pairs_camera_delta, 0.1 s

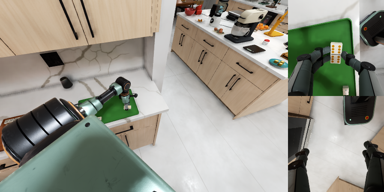R 322 519 431, 8 69 72, -73 -46 52, 126, tips 0 -75 146, 12 74 147, -12 74 147. L -125 79 876, 0 64 76, 8 76 -64, 23, tips 0 20 146, 12 -20 147, -12 -20 147. Base. Head 40 50. Camera 783, 0 -65 -76

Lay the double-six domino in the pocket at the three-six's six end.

R: position x=+0 y=+0 z=+0 index index_x=+0 index_y=+0 index_z=+0 middle middle_x=+0 middle_y=+0 middle_z=+0 | L: position x=-19 y=-1 z=-1 rotation rx=-0.1 ry=+4.0 rz=+4.6 grip=-15 thumb thumb_x=+0 thumb_y=-8 thumb_z=-2 index index_x=+0 index_y=+6 index_z=-2 middle middle_x=+0 middle_y=+5 middle_z=-2 | base forward=+0 left=+0 turn_left=+0.0 | head pan=-0.1 tilt=+0.0
